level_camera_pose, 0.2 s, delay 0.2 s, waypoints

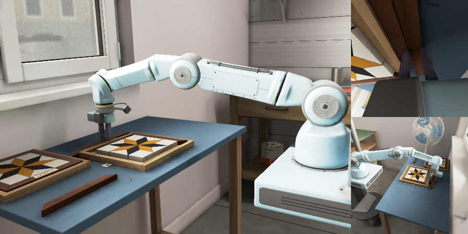R -262 337 1245, 0 100 0, -82 0 57, 21. Camera 1146, -1 22 98, 100 4 0
R435584561500600500418500557021

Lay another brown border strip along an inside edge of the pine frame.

R441581569499600500418500558033
